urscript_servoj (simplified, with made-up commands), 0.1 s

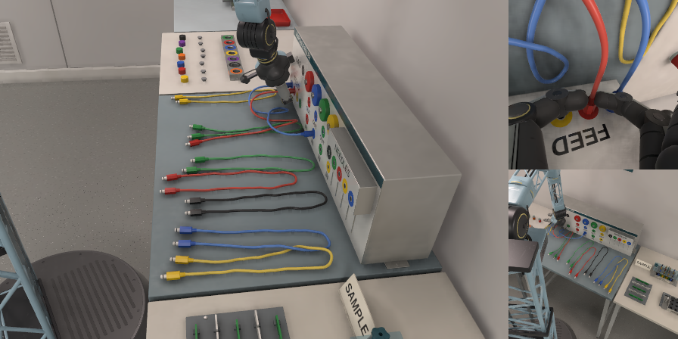R joints 6 76 -2 94 -34 -25 -38, 818 -37 896, 53 16 -84, 28 90 34, 6, tips 0 -19 158, 30 115 165, 0 11 160, -30 111 168. Torso joints 858. Camera 34 -1026 1566, 44 65 -62, 84 -55 3
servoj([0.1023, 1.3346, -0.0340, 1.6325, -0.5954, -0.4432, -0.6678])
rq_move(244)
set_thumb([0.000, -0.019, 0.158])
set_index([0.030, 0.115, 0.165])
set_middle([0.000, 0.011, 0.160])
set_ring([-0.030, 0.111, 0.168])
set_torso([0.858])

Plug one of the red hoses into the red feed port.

servoj([0.1191, 1.3377, -0.0207, 1.6001, -0.6248, -0.4210, -0.6568])
rq_move(255)
set_thumb([0.000, -0.013, 0.155])
set_index([0.030, 0.107, 0.170])
set_middle([0.000, 0.002, 0.155])
set_ring([-0.030, 0.105, 0.172])
